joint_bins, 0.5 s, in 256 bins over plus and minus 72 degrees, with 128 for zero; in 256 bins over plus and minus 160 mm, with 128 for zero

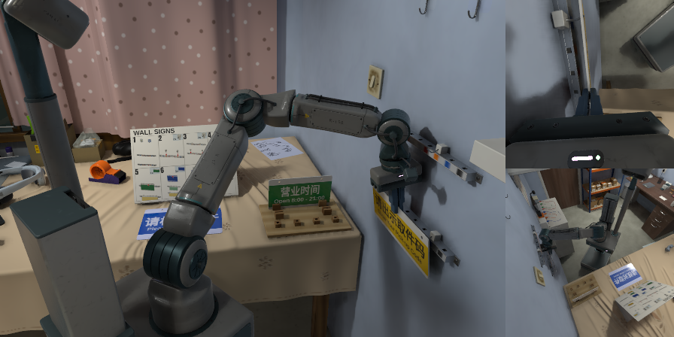R joints -18 48 -81 90 53 74 62, 549 -279 257, 14 -11 -98, -77 61 -18, 3. Torso joints 453. Base. Camera -275 -578 763, 64 63 -43, 69 -72 -3

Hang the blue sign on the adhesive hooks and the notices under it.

129 128 129 128 128 128 128 0 128 128 128 128
